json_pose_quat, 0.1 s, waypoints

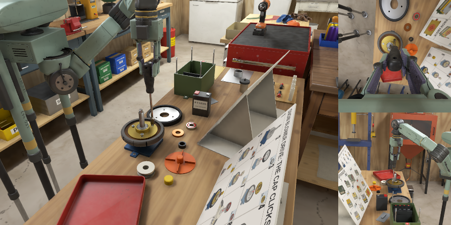R 631 -101 284, 0 -6 -100, 100 -3 0, 31. Base. Camera 856 -794 570, -20 83 -53, 98 22 -2
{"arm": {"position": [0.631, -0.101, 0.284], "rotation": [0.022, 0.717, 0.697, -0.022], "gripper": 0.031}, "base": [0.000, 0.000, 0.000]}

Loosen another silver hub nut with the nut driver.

{"arm": {"position": [0.628, -0.098, 0.288], "rotation": [0.032, 0.701, 0.712, -0.024], "gripper": 0.022}}
